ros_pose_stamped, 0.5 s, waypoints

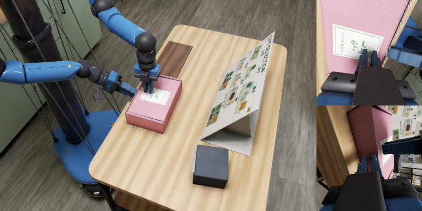R 379 -43 58, 84 20 -51, 52 1 86, 14. L 446 -24 86, 2 -7 -100, -100 -9 -2, 13. Base. Camera 776 -691 880, -25 58 -77, 93 37 -2
right_pose: {position: {x: 0.3790, y: -0.0426, z: 0.0584}, orientation: {x: 0.576, y: 0.650, z: 0.406, w: 0.285}}
right_gripper: {position: 0.0140}
left_pose: {position: {x: 0.4459, y: -0.0241, z: 0.0863}, orientation: {x: 0.738, y: -0.673, z: 0.032, w: 0.017}}
left_gripper: {position: 0.0133}
base: {forward: 0.0000, left: 0.0000, turn_left: 0.000}

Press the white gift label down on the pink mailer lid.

right_pose: {position: {x: 0.3800, y: -0.0422, z: 0.0583}, orientation: {x: 0.576, y: 0.650, z: 0.406, w: 0.285}}
right_gripper: {position: 0.0143}
left_pose: {position: {x: 0.4397, y: -0.0235, z: 0.0934}, orientation: {x: 0.739, y: -0.673, z: 0.027, w: 0.023}}
left_gripper: {position: 0.0131}
base: {forward: -0.0001, left: -0.0001, turn_left: 0.000}
